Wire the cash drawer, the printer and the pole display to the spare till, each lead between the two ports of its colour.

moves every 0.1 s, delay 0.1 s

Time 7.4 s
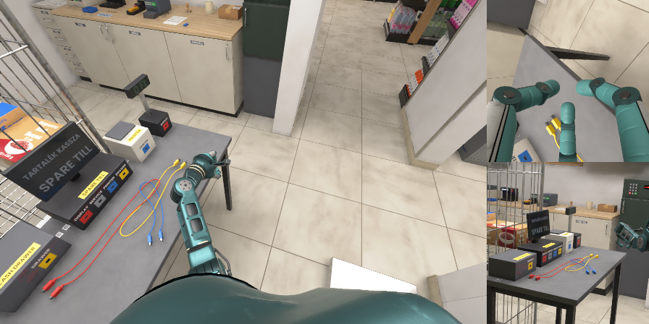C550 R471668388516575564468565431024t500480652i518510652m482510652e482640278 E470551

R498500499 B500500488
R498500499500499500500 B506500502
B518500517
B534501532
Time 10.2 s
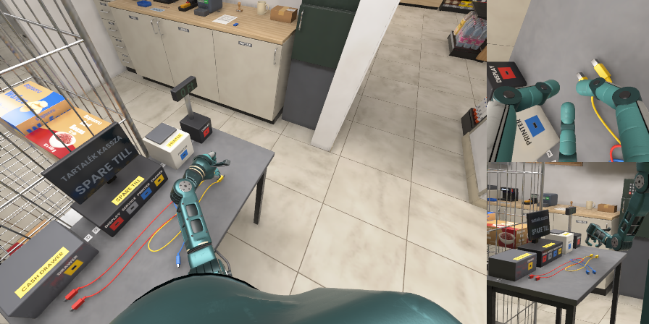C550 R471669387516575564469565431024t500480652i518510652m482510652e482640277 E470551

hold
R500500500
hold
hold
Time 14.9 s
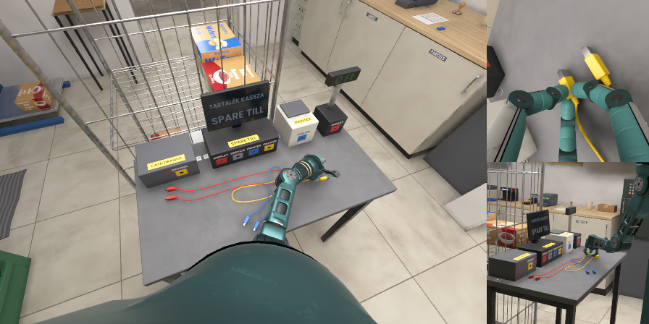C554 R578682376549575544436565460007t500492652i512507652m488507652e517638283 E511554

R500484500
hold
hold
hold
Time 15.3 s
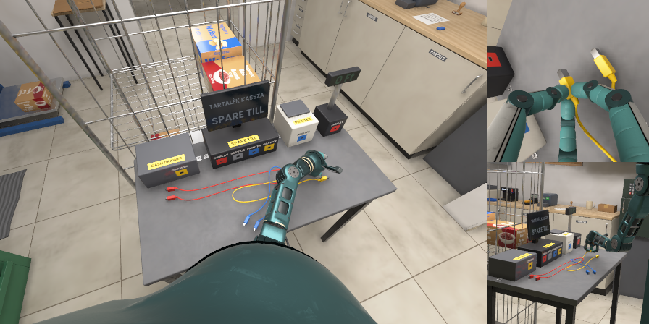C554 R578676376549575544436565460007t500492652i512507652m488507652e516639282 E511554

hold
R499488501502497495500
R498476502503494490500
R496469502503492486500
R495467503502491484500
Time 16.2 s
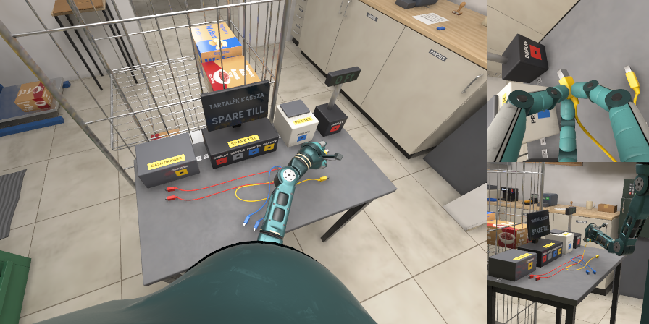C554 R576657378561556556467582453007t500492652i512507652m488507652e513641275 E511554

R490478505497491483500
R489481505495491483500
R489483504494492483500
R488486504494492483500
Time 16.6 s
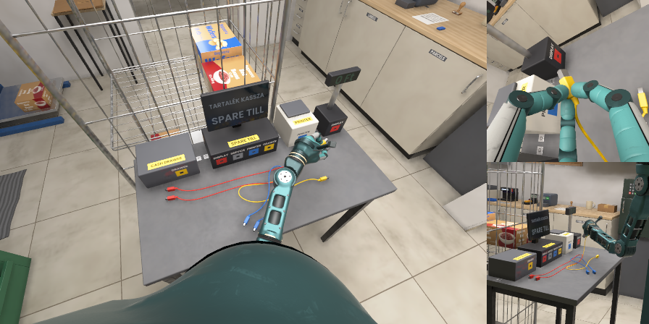C554 R572648380566543562495584446007t500492652i512507652m488507652e512642273 E511554

R487489504494491483500
R487493504493491483500
R486496503492492484500
R485499503492492484500
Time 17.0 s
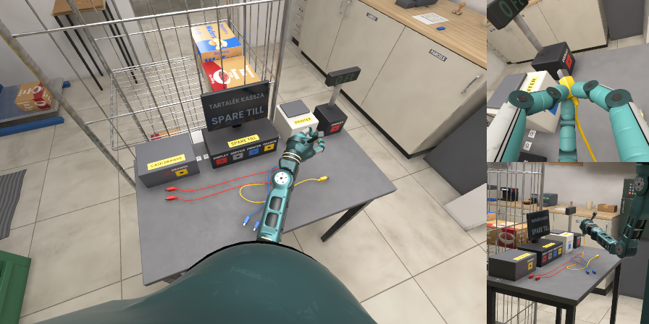C554 R567643382568533566522576439007t500492652i512507652m488507652e512643271 E511554

R484502503492492484500
R483505503492491484500
R483509502492491484500
R483512502492491485500
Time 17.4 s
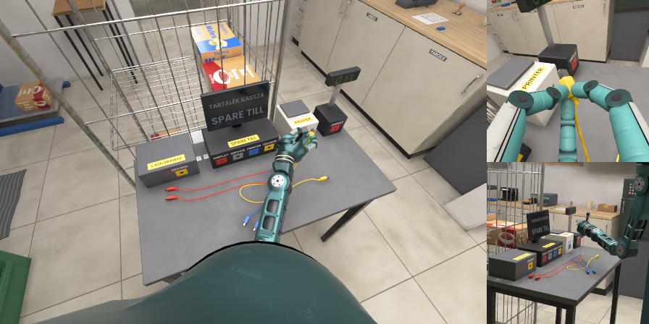C554 R560643384567526570546560434007t500492652i512507652m488507652e510644269 E511554

R483515501491491485500
R483517501490491485500
R482520500490490486500
R482522500489490487500
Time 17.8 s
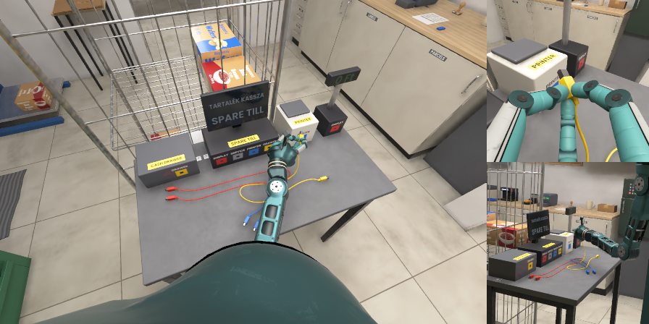C554 R552649385562521575566539435007t500492652i512507652m488507652e509644266 E511554

R482524500488490487500
R482526500488490487500
R482529499488490488500
R482530499488490488500
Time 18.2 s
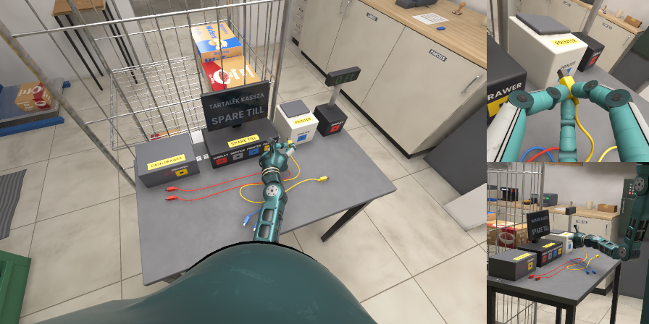C554 R544659385555522580580514441007t500492652i512507652m488507652e509645265 E511554

R482531499488489489500
R482530500488489490500
R484525503489491492500
R488519505491493494500
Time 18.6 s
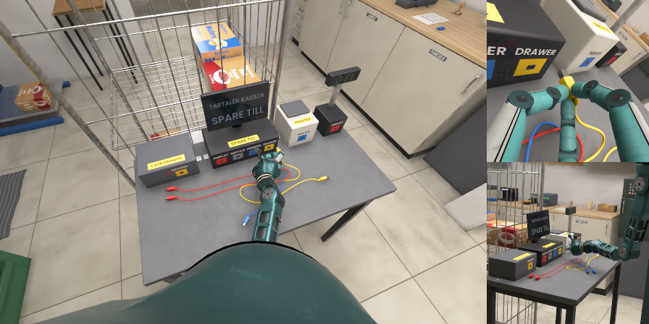C554 R537672385547528584588490454007t500492652i512507652m488507652e509645265 E511554

R493510504495496497500
hold
R500500500
R500500500500500500500
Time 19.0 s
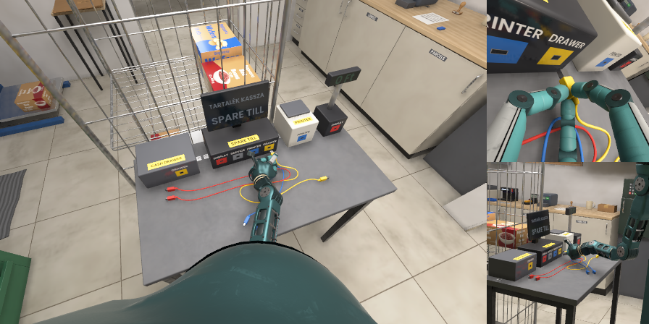C554 R533678386543533584590482461007t500492652i512507652m488507652e509644267 E511554

R500500500
hold
R500499501
R498500506501501498500
R495500511502502496500
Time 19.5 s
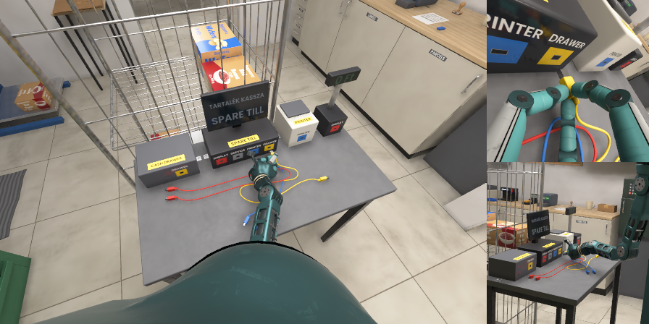C554 R533677386543533584590482461007t500492652i512507652m488507652e509644267 E511554

R495500511
R496500509
R498500506
R499500504
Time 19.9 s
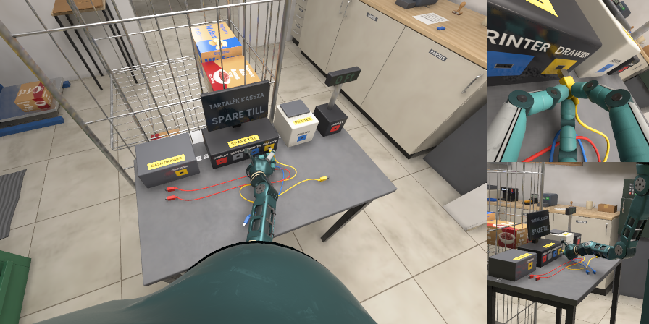C554 R531677390545530584589479459007t500492652i512507652m488507652e509643271 E511554

R500501502
hold
R501501501
R501501502t500504498i491495496m509495496
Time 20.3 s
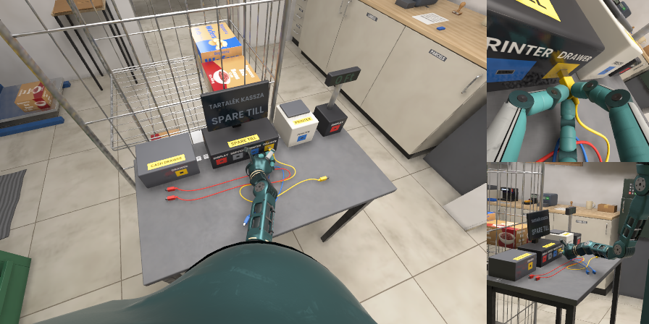C554 R531678392545530584589479459007t500492651i512507652m488507652e509643272 E511554

R500500504t500503498i492496496m508495496
R498499505
hold
Ri492495496
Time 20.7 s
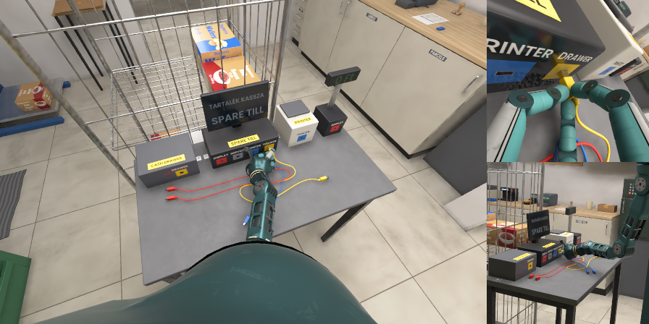C554 R531678393546530584589479459007t500493651i511507652m487507653e509643274 E511554

Rt500504498i491495495m510494495
Rt500505498i490494495m511493494
R499499504t500506497i489493494m512493493
R498498506498500499500i488493493m513492493
R498497508497500499500t500507496i487492492m514492492
R498497508496500499500t500508496i486492492m515491491
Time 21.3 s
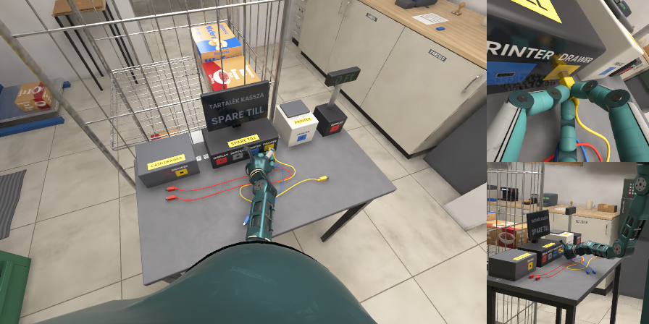C554 R531678393546531583589478459006t500493651i511506652m487507653e509642274 E511554

R498498508497500499500t500507496
R497501508501500500500t500505498i488493494m513493493
R498504508505500501500t500505497i487493493m514492492
R499504508505500501500t500506497i486492492m515491492
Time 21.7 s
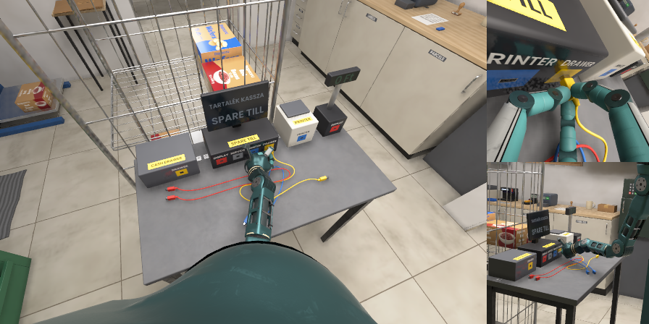C554 R530677394547533582588477459005t500495650i511506652m487508653e508642276 E511554

hold
R499497509497499499500
R499493510493499498500
R499492510493500498500
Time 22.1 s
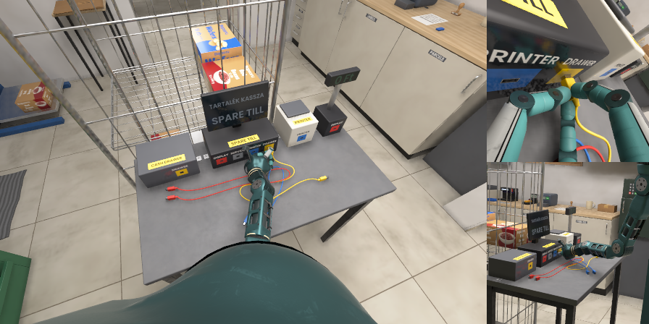C554 R530678395547531583588478458005t500495650i511506652m487508653e508642277 E511554

R499494510
R498500510504499501500
R499505510509499502500
R500506508508500502500m518490490
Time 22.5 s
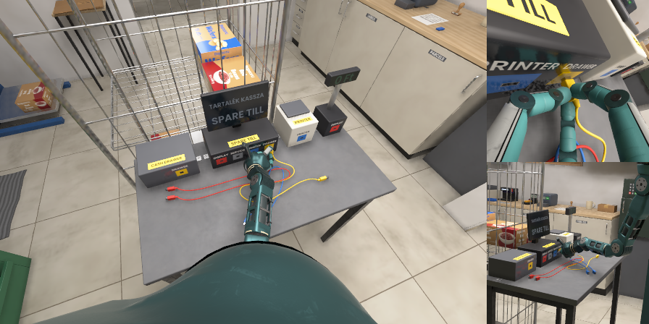C554 R529677395547534581588475459005t500497649i510506652m485508653e508642277 E511554

R501504507
R499499508498499500500
R500495507494499498500
R501496507
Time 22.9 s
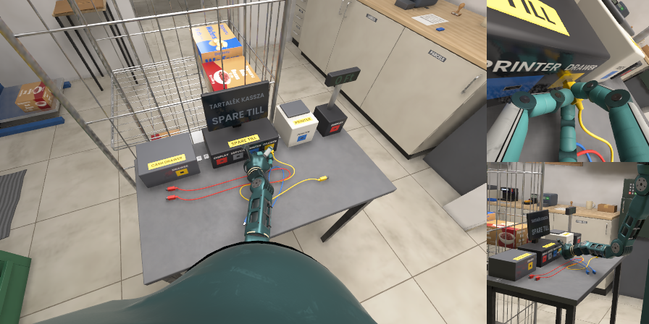C554 R529678396547530583588479458003t500499648i511506652m486508653e509642278 E511554

R501498507499500500500
R501499506
hold
hold
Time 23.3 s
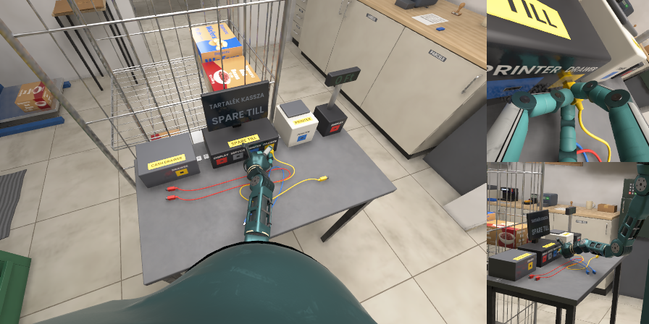C554 R529677396547532582588477459003t500499648i511506652m486508653e509642277 E511554

R501498507t500508495i478488486m524486484
R501498507501499500500t500514490i471483477m532481475
R501498508i470483476m533481474
hold
R501501508504499501500i470483476
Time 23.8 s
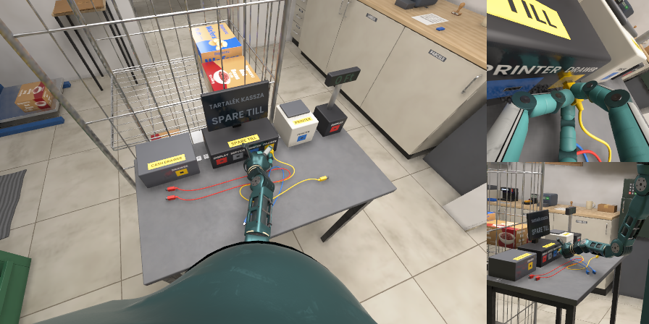C554 R529677396546532583589477460002t500500647i511506652m487508653e509642277 E511554

R501505508507499502500
R502506507506500502500t500513491
R501504508
R501500508496500500500
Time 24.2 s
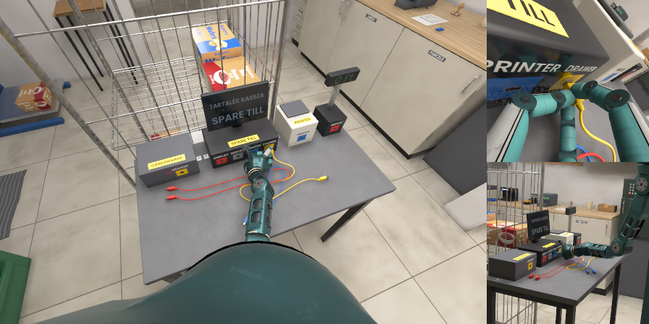C554 R529678397545526585589482458002t500500646i511506652m487507652e509641278 E511554

R501495508492500498500
R501495508492500498500
hold
R501502508503499501500
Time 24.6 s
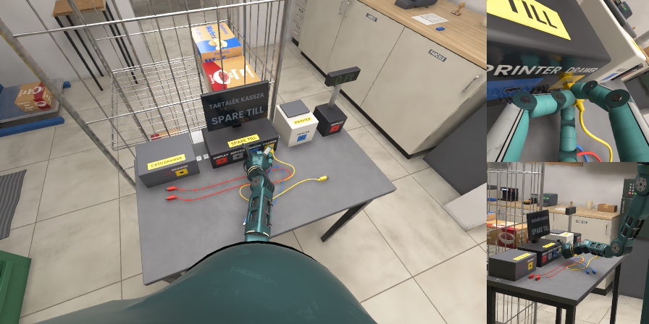C554 R529677396546531583589477460002t500501646i511506652m487508653e508641277 E511554

R501506508508499503500
R502507508507500503500
hold
R500501509497499500500
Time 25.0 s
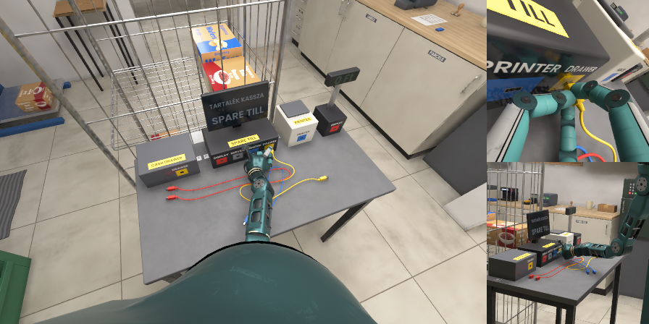C554 R529678397545526586589482458002t500501646i511506652m487507652e509641279 E511554

R501497508493500499500
hold
R502499508499500500500
hold
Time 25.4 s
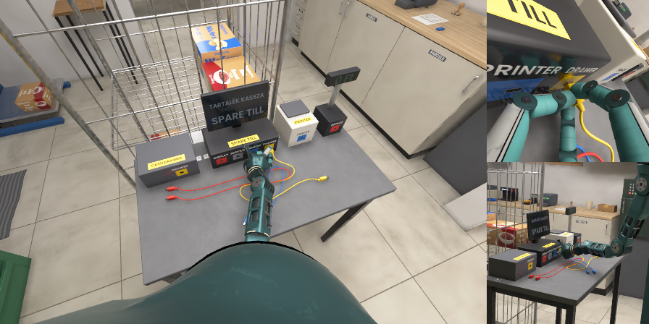C554 R529677396546530584589479459003t500502646i511506652m487508653e508641278 E511554

hold
hold
R502499504499499500500t500506496i483490490m518490490
R502499500498496499500t500500501i499500500m501500500
